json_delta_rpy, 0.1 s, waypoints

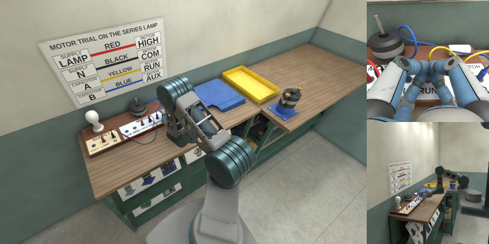R 675 -84 73, 96 11 -27, -12 -71 -69, 3, tips 0 -8 155, 8 0 155, 0 14 157, -13 0 158. Base. Camera 11 128 750, 60 -29 -74, -44 -90 0

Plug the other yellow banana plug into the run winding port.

{"arm": {"position": {"x": 3.2, "y": 1.5, "z": -6.9}, "rotation": {"roll": 0.0, "pitch": 0.1, "yaw": 0.0}, "grip": 0.00, "thumb": {"thumb_x": 0.0, "thumb_y": 8.9, "thumb_z": -5.1}, "index": {"index_x": -14.0, "index_y": 0.0, "index_z": -9.0}, "middle": {"middle_x": 0.0, "middle_y": -17.0, "middle_z": -10.0}, "ring": {"ring_x": 19.0, "ring_y": 0.0, "ring_z": -11.0}}}
